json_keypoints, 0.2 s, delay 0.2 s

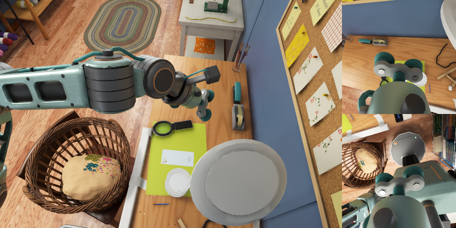R 311 62 643, 0 0 -100, 0 -100 0, 40. L 643 502 615, 63 29 -72, -4 -91 -40, 40. Camera 588 182 1030, -6 56 -83, 99 14 2
{"right": {"points": [311.6, 61.7, 762.7, 311.5, 91.5, 642.7, 311.5, 31.5, 642.8]}, "left": {"points": [566.3, 467.7, 701.2, 641.3, 474.9, 603.0, 643.8, 529.7, 627.3]}}

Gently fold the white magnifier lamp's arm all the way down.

{"right": {"points": [311.7, 61.4, 762.7, 311.7, 91.4, 642.7, 311.6, 31.4, 642.7]}, "left": {"points": [569.3, 401.9, 760.9, 647.3, 400.3, 664.9, 654.7, 454.8, 688.8]}}
